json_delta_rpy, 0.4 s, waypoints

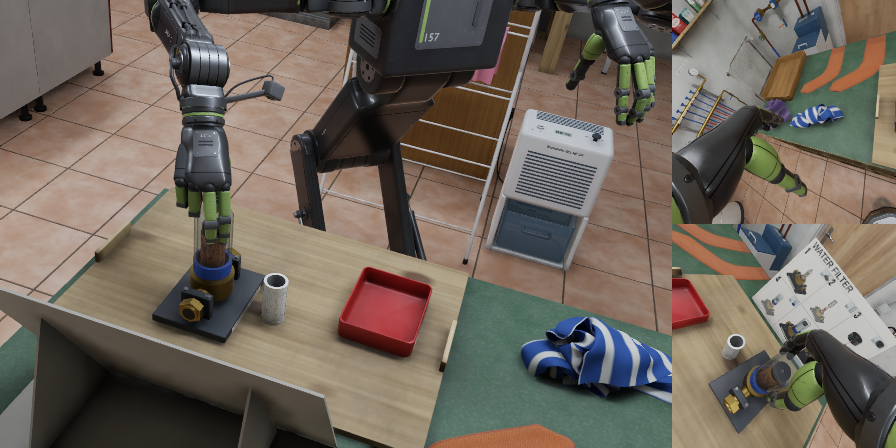R 397 -576 167, 2 2 -100, 96 -27 1, 62, tips 15 8 124, 24 86 125, 6 85 126, -10 40 66, -21 40 59. L 505 -11 363, 0 0 -100, -100 0 0, 96, tips 15 12 123, 21 -106 124, 4 -106 125, -13 -107 122, -28 -104 102. Base. Camera 1204 -847 777, -71 41 -57, 42 90 12

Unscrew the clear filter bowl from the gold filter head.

{"right": {"position": {"x": 0.0, "y": 0.0, "z": -2.0}, "rotation": {"roll": 0.4, "pitch": 1.3, "yaw": -41.0}, "grip": 0.66, "thumb": {"thumb_x": 0.2, "thumb_y": 0.2, "thumb_z": 0.0}, "index": {"index_x": 0.0, "index_y": -0.2, "index_z": 0.0}, "middle": {"middle_x": 0.0, "middle_y": -0.2, "middle_z": 0.0}, "ring": {"ring_x": 0.0, "ring_y": -0.2, "ring_z": -0.1}, "little": {"little_x": 0.1, "little_y": -0.5, "little_z": 0.6}}, "left": {"position": {"x": -0.4, "y": -0.2, "z": 0.6}, "rotation": {"roll": -0.1, "pitch": -0.1, "yaw": 0.0}}, "base": {"forward": 0.2, "left": 0.1, "turn_left": 0.0}}
